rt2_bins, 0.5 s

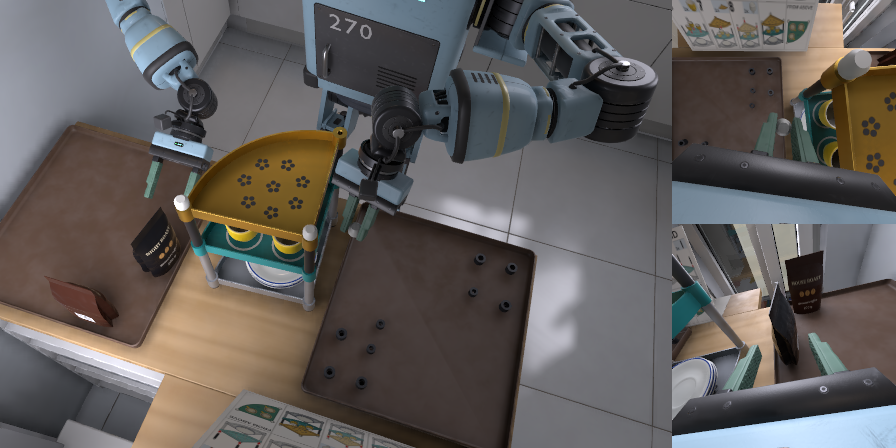R 505 -272 999, 90 8 -42, 9 -100 1, 66. L 507 117 1159, 43 -6 -90, -18 -98 -2, 20. Base. Camera 912 201 1931, -46 -13 -88, -37 93 5

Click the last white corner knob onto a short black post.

0 128 128 128 128 128 128 101 65 87 184 128 130 61 254 128 128 128
